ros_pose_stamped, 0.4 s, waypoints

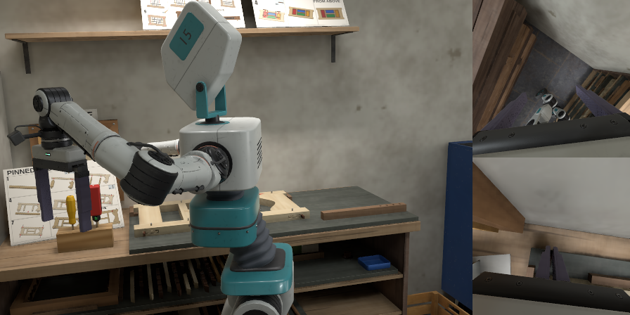R 530 -624 42, 10 -26 -96, -94 -34 0, 7. L 330 420 306, 0 0 -100, 88 -47 0, 128. Base. Camera -179 1347 620, 13 -97 -19, -99 -13 -4
right_pose: {position: {x: 0.5300, y: -0.6236, z: 0.0420}, orientation: {x: 0.811, y: -0.567, z: 0.117, w: 0.081}}
right_gripper: {position: 0.0066}
left_pose: {position: {x: 0.3302, y: 0.4197, z: 0.3059}, orientation: {x: 0.858, y: 0.513, z: 0.001, w: 0.002}}
left_gripper: {position: 0.1280}
base: {forward: 0.0000, left: 0.0000, turn_left: 0.000}

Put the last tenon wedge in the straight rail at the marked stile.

right_pose: {position: {x: 0.5291, y: -0.6207, z: 0.0419}, orientation: {x: 0.811, y: -0.567, z: 0.117, w: 0.081}}
right_gripper: {position: 0.0000}
left_pose: {position: {x: 0.3301, y: 0.4197, z: 0.3060}, orientation: {x: 0.858, y: 0.513, z: 0.001, w: 0.002}}
